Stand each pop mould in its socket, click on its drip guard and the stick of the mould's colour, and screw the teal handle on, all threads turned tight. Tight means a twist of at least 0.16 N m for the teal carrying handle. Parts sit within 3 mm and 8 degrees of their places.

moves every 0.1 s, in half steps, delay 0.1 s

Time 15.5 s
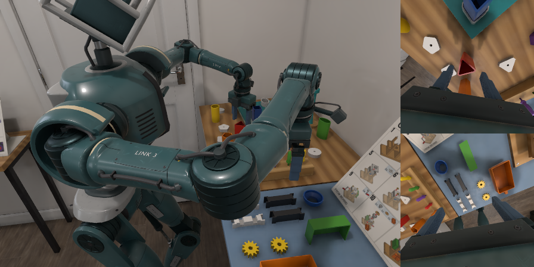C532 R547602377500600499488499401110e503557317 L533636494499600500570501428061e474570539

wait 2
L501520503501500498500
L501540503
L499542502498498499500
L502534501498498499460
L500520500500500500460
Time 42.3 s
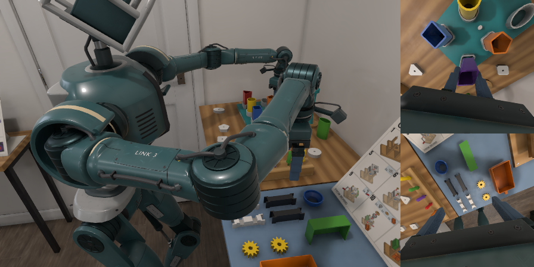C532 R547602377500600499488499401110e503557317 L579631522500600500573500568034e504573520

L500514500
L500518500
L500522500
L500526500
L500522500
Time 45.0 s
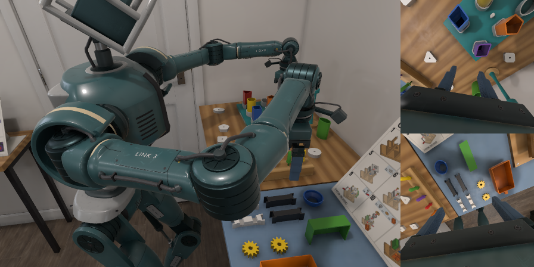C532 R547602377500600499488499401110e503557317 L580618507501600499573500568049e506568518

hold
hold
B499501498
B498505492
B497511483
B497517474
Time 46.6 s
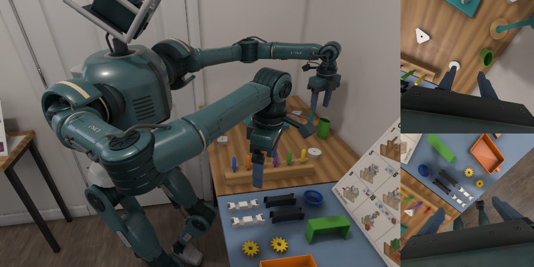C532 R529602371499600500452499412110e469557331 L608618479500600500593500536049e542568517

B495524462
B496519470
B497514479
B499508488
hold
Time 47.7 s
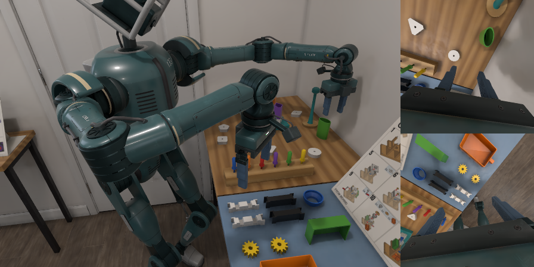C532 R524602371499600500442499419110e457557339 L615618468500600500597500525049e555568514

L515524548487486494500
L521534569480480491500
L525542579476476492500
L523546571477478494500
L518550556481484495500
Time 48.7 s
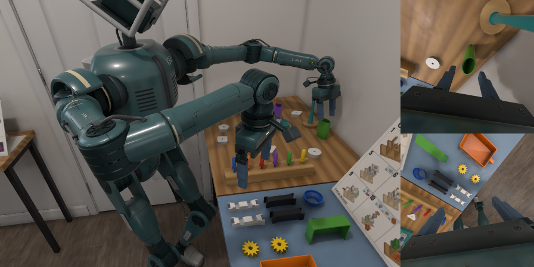C532 R524602371499600500442499419110e457557339 L621636490511597479589500546053e547573532

hold
hold
L500520500500502500500
L500538502
L502542500500502500500
L500534500500502500460
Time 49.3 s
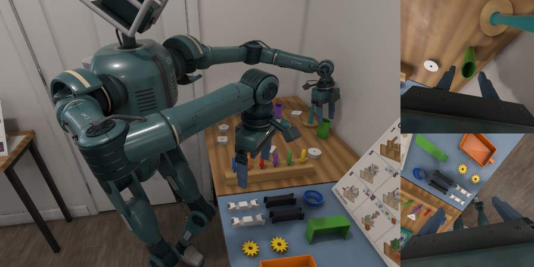C532 R524602371499600500442499419110e457557339 L622640491511597479589500545053e548575532

L500520500500500500460
L500508500500500500460
L500500500500500500460
L500500500500500500465
hold
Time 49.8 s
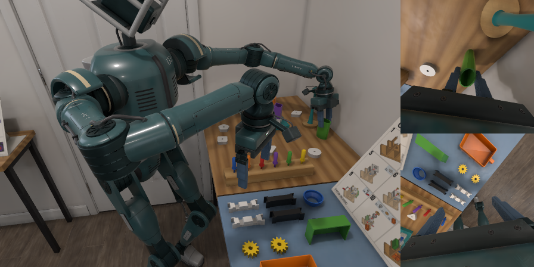C532 R524602371499600500442499419110e457557339 L622645491510597479590500545032e548577530

hold
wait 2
L496472503
L487444508500502500500
L467426518500506500500
L446424528500508500500
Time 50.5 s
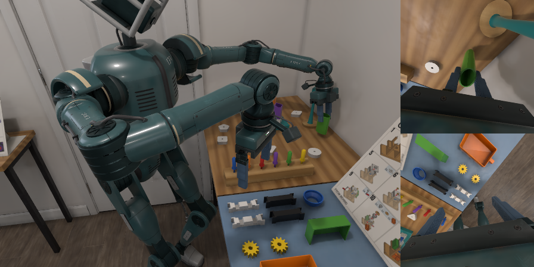C532 R524602371499600500442499419110e457557339 L619637492511597479590500543032e547574533

L437422536500510502500
L436422538500510502500
L436430548500510502500
L436440561500512502500
L443458576500512502500
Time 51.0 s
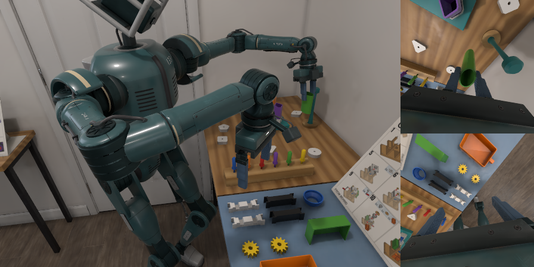C532 R524602371499600500442499419110e457557339 L602616503509597478594499535032e534566551

L449472589498512502500
L455488596498512502500
L459498599500510500500e440488537
L462500601500510500500e437494534
L461500599500510500500e446492526
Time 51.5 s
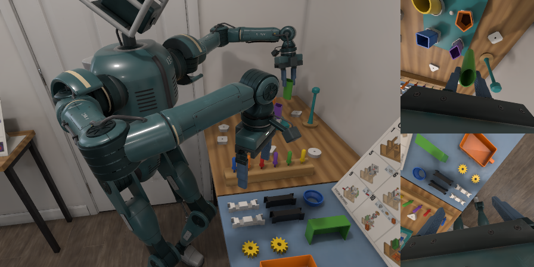C532 R524602371499600500442499419110e457557339 L588611528507597477597499525032e516561564

L462500601500510502500e447492522
L462500601500510502500e450494517
L463506596500508500500e454494515
L466516590500508500500e461498511
L472534570500508500500e477504508
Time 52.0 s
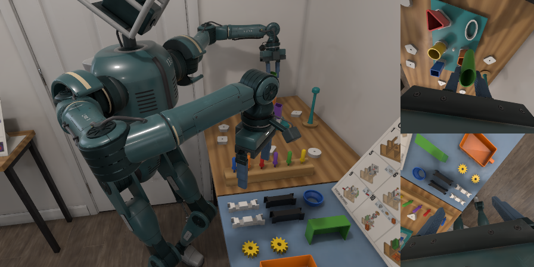C532 R524602371499600500442499419110e457557339 L577612555504597476599499516032e501559569

L481552550
L489560530502502500500
L495560515
L499546504
L500532500
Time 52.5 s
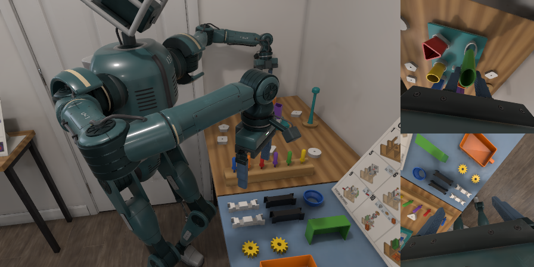C532 R524602371499600500442499419110e457556339 L573627565503597477599500513032e498561571

L500516500
L500506500
hold
hold
hold
L502504502500502502500
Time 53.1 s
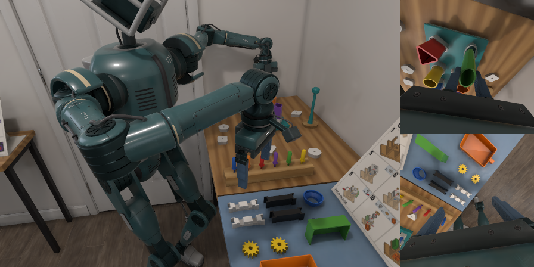C532 R524602371499600500442499419110e457556339 L573630565504597477599499513032e498561570

L507508503500504502500
L507514503
L502518502
L500522500500500500500
L498526500
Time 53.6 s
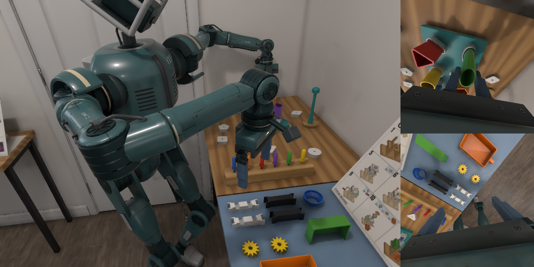C532 R524602371499600500442499419110e457556339 L574633566502597477599500511032e501562570

L500522500
L500518500e504508499
L500510500e500508500
L500506500
hold
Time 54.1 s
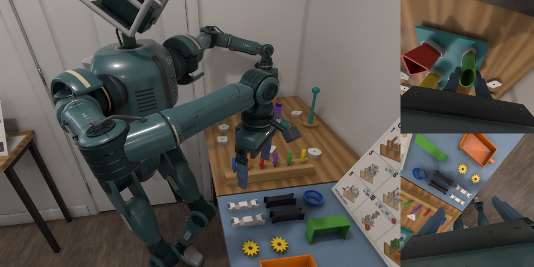C532 R524602371499600500442499419110e457557339 L574639566502597477599500511032e502563569

hold
L500502500500500500515
hold
hold
hold
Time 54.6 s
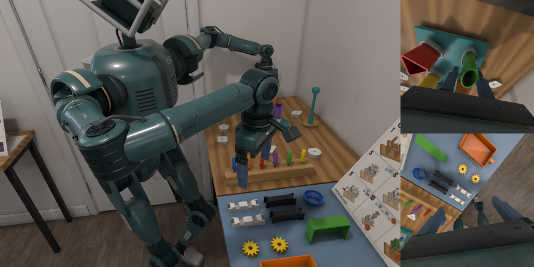C532 R524602371499600500442499419110e457557339 L574639566502597477599500511045e502563569

hold
hold
hold
L500474500
L504448497500502500516
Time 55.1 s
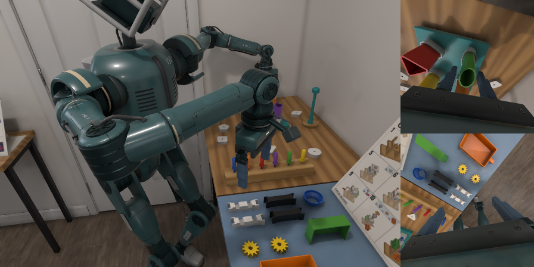C532 R524602371499600500442499419110e457557339 L574639566502597477599500511047e502563569

L522444486504510499500
L544454472508520497500
L558474461509528496500
L563494456511532496500
L563510458511534494500
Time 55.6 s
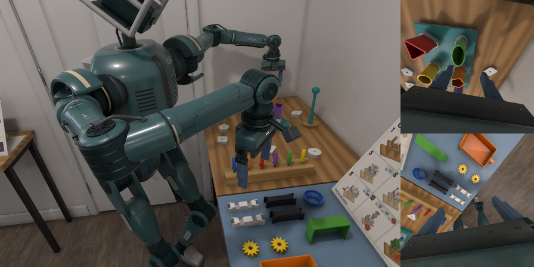C532 R524602371499600500442499419110e457557339 L582627561501598481600498497063e508562567

L560522461511534494500
L554536464511534496500
L553548466512534498500
L551556468512534498500
L549558469512532498500
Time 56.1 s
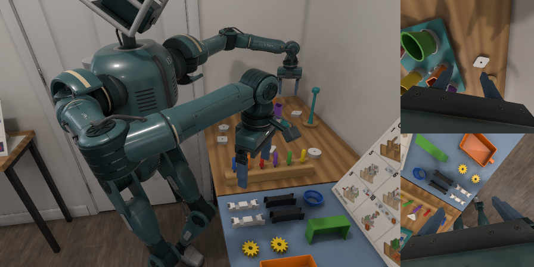C532 R524602371499600500442499419110e457557339 L599635550500600492593497464063e526565558

L540562474510526498500
L529562480506520499500
L514548489504512499500
L504532497
L500516502
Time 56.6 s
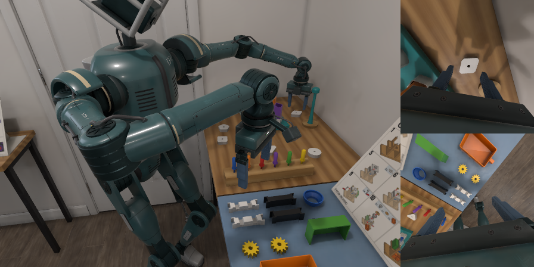C532 R524602371499600500442499419110e457557339 L609651544499600500583500444063e538571546

L500506500
hold
hold
hold
L504514501
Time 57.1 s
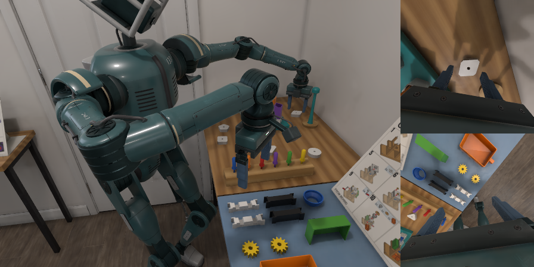C532 R524602371499600500442499419110e457557339 L609653544500600500583500444063e538572545

L507530503
L504532501e513508481
L502524500500500500460
L502512500500498500460
L500506500500500500460
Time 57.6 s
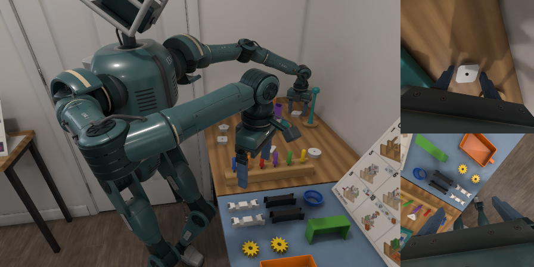C532 R524602371499600500442499419110e457557339 L610659544500600500583500444055e541574542

L500502500500500500460
L500500500500500500460
L500500500500500500490
L500500500500500500490
L500500500500500500490
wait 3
L498476498500496500500
L495452497500492500500
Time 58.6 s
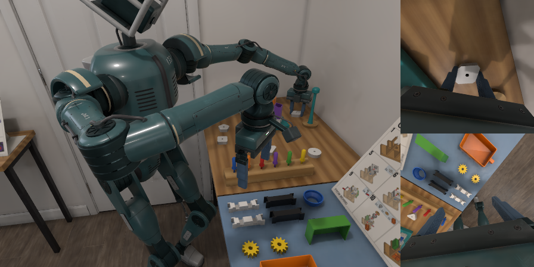C532 R524602371499600500442499419110e457557339 L609659544499600500583501445042e541575541

L486448492500482498500
L479458486500472500500
L477462484500466500500
L479464484500464500500
L477464484500464500500
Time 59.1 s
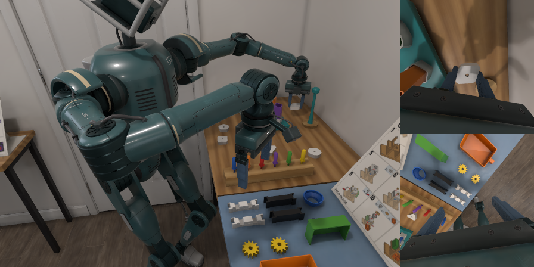C532 R524602371499600500442499419110e457557339 L605647541501600500594500466042e535569550

L477464484500466500500
L477464484498466500500
L476464482498464500500
L476464482500464500500
L474466482500464502500
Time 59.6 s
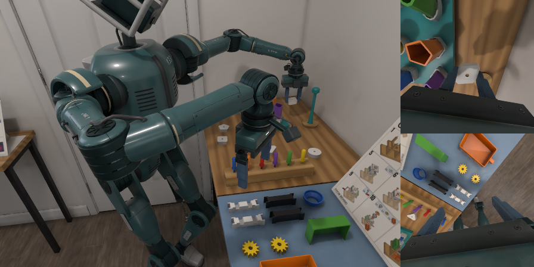C532 R524602371499600500442499419110e457557339 L599636536501600500600499499042e528566556

L474468482500466502500
L472472481500466500500
L470474479500464500500
L467478478500464500500
L467480476498466500500
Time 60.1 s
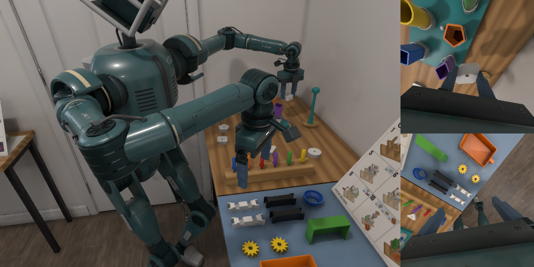C532 R524602371499600500442499419110e457557339 L591628530501600500594499533042e523564560

L465482476498466500500
L465484476500464500500e484502513
L465486476500466500500e486506511
L470500479500470502500
L477516484500476502500
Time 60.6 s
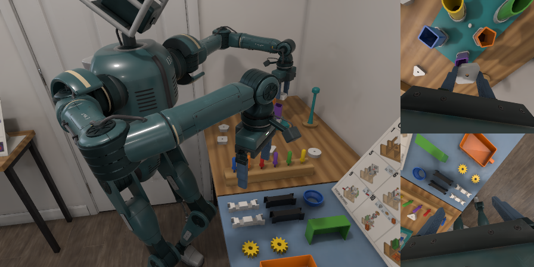C532 R524602371499600500442499419110e457557339 L581624524501600500579499562042e517564563

L488524490498488500500
L495524497
L500516500500500500500
L500508500
hold
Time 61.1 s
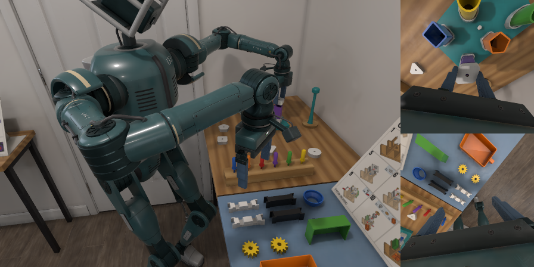C532 R524602371499600500442499419110e457557339 L579629522501600499573500568042e517564563

L500500500
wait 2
L500504498
L500510498498500500500
L500516498
L500518500
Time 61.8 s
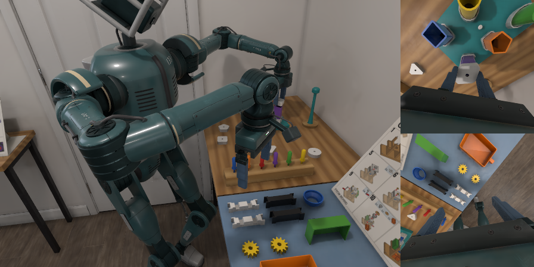C532 R524602371499600500442499419110e457557339 L579631522500600499573501568042e517564563

L500520500
L500520500
L500522500
L498522500
L498524500
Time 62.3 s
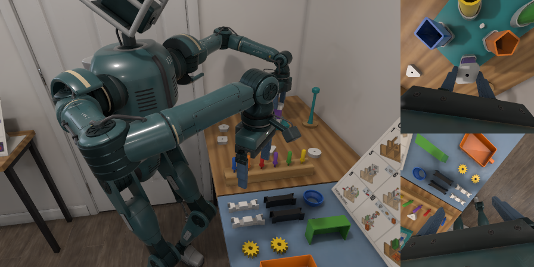C532 R523602371499600500442499419110e457557339 L579635521501600499573501568042e518564563

L498528500
L500528500
L500524500
L500510500
L500494500
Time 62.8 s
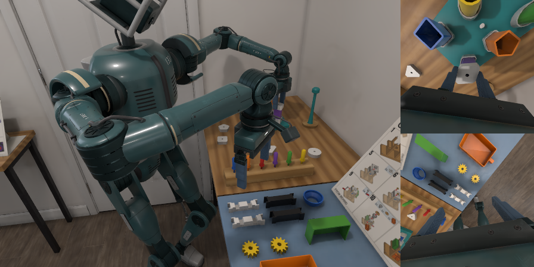C532 R523602371500600500442499419110e457557339 L579635521501600499573500568042e518564562

L500478500
L500464500
L500474500
L500492500
L500498500
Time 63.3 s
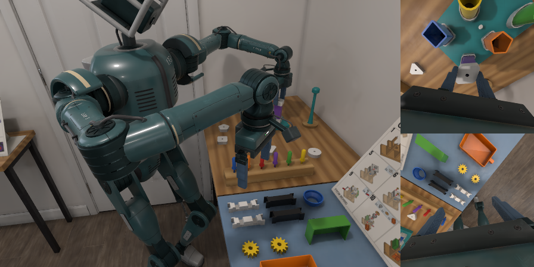C532 R523602371499600500442499419110e457557339 L579630521501600499573501568042e517563563

hold
hold
hold
L500514500
L500526500
L500526500
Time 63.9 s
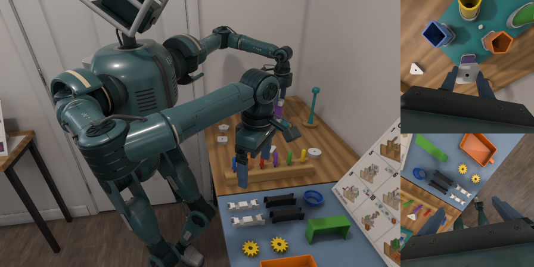C532 R524602371499600500442499419110e457557339 L579631522500600499573501568042e517563563

L500518500
L500510500
L500504500500500500515
L500504500
hold
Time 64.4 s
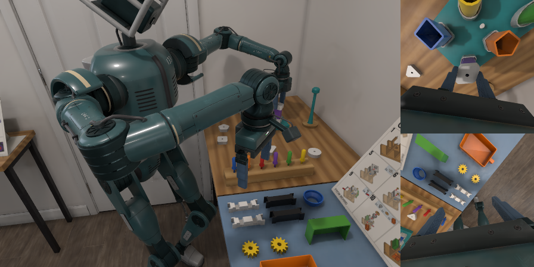C532 R523602371499600500442499419110e457557339 L579635521500600499573501568046e518563563

hold
hold
hold
L500470500
L500440502
L500438500
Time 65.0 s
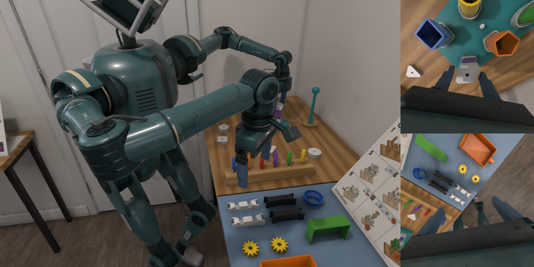C532 R524602371499600500442499419110e457557339 L579633521500600499573501568057e518563563

L500452498e498506502
L500474500
hold
hold
L500500500
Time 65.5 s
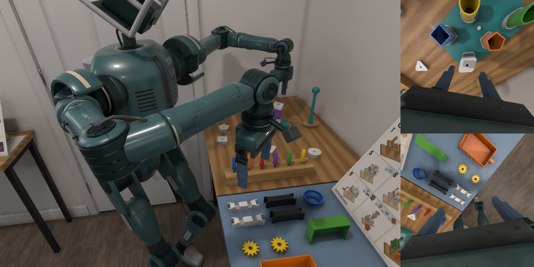C532 R524602371499600500442499419110e457557339 L579622522500600498573501568057e516564564

hold
B500497504
B499492509
B499487516
B499483522
B498479528
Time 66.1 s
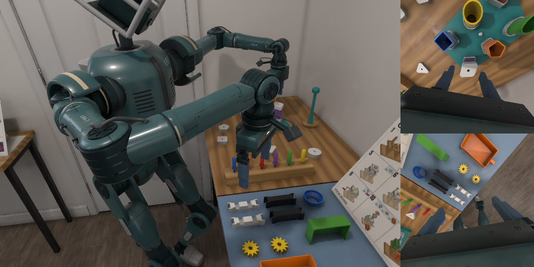C532 R524602371499600499445499417110e458557337 L574622523500600498571501571057e511564563

B498475533
B498471537
B498468541
B498466544
B498465545
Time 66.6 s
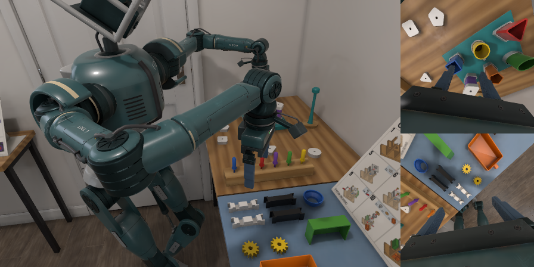C532 R525602372499600499457499410110e465557330 L553622530501600499560501580057e487564561

B498464546
B498464546
B498465545
B498467543
B498469540
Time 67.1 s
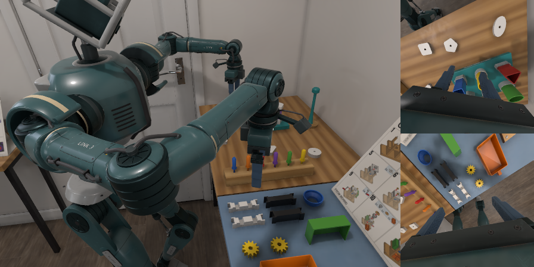C532 R527602373499600499474499404110e475557321 L527622533501600499545501589057e456564552

B498472537
B498476532
B498480526
B498484521
B499488515
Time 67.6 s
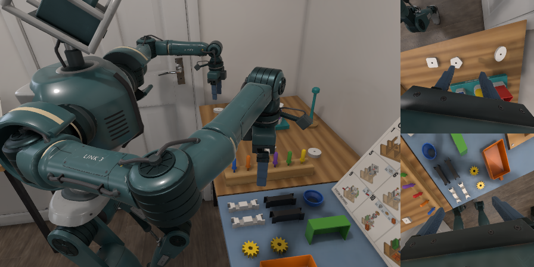C532 R528602374500600499486499401110e483557315 L507622533501600499534501594057e434564542

B500493508
hold
hold
hold
hold
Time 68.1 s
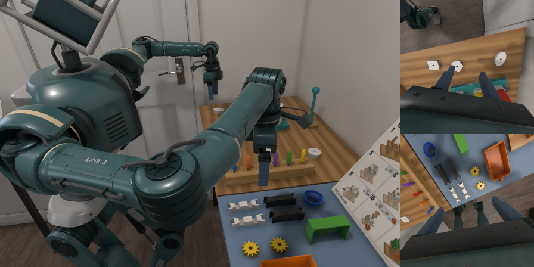C532 R528602374500600499488499401110e485557314 L504622533501600499532501595057e429564540

hold
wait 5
L503514478500496500508
L507528454500490500500
L511540434502486501500
L514548420502484501500
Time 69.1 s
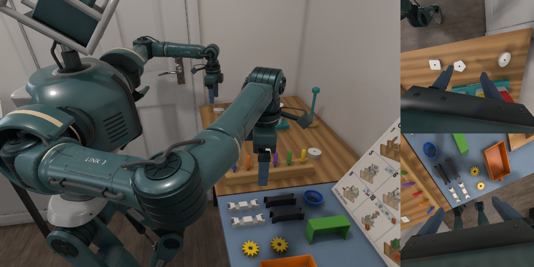C532 R528602374500600499488499401110e485557314 L505625528501600499528501596065e431564540

L514552414500482500500
L514550414500482500500
L514552414500482500500
L513552416500482500500
L510554432500486500500
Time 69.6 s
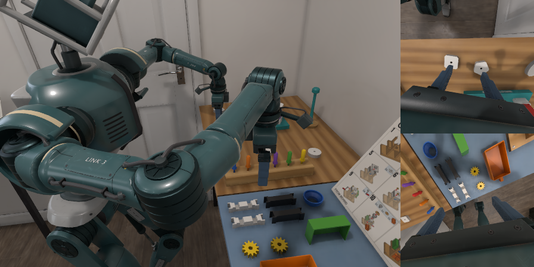C532 R528602374500600499488499401110e485557314 L510640505500600500512500599065e445567538

L507556452500490500500
L504544476
L501530492
L500516500
hold
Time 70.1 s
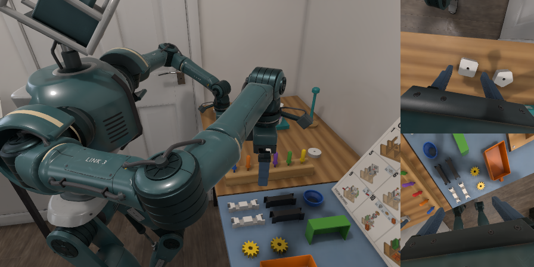C532 R528602374500600499488499401110e485557314 L512652493500600500504500600065e456571535

hold
L500500500
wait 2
L499516502500502500500
L499530504500504500500
L499530502500504500500
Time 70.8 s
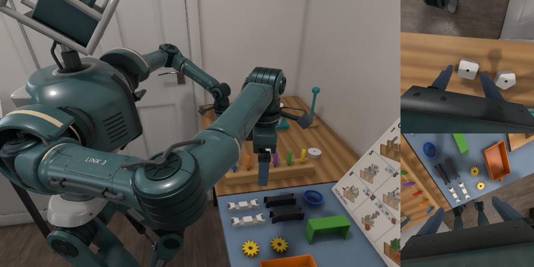C532 R528602374500600499488499401110e485557314 L512656494500600500505500600065e456572535

L499522502500502500460
L500514500500502500460
L500506500500500500460
L500502500500500500460
L500500500500500500460
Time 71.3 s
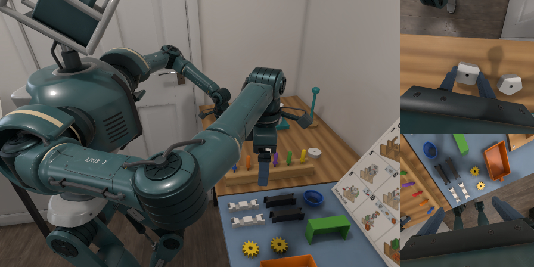C532 R528602374500600499488499401110e485557314 L512660494500600500506500600045e457573534

L500500500500500500490
L500500500500500500490
L500500500500500500490
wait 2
L505472504
L516446509500498500500
L537434523500494500500
L560432537500490500500e511486497
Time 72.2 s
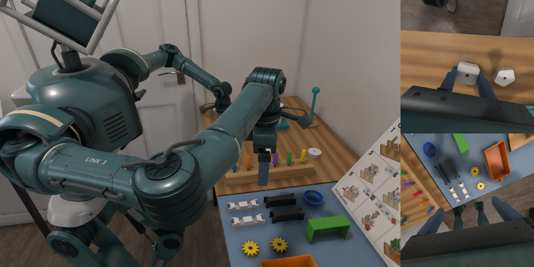C532 R528602374500600499488499401110e485557314 L514652496500600500505500600044e456572535

L572432543500488500500e523482493
L572436545500488500500e527492488
L575438546500488500500e532498485
L577446549500490500500e542494480
L582450550501490498500
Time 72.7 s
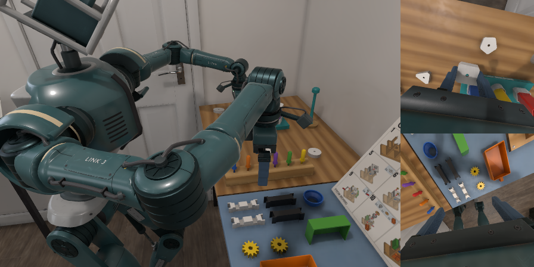C532 R528602374500600499488499401110e485557314 L534634508500600499494501600044e462569533

L580456550503488499500
L573474545503490499500
L561494537501492498500
L537514523
L512526508
